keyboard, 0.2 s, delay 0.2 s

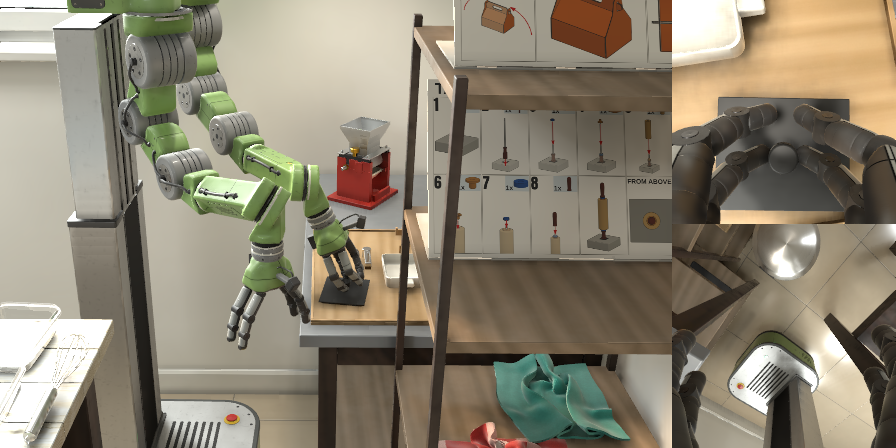R -115 783 1308, 0 100 0, -76 0 -65, 126, tips 18 -74 147, 18 74 147, -18 74 147, -18 -74 147. L 49 825 1582, 43 90 -6, -15 0 -99, 11, tips 19 14 145, 18 -13 144, -18 -18 146, -18 17 146. Base. Camera 869, 1 40 92, 100 -2 0

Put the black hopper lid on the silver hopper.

L> x11 thumb 0 10 5 index 0 -15 7 middle 0 -14 7 ring 0 14 7
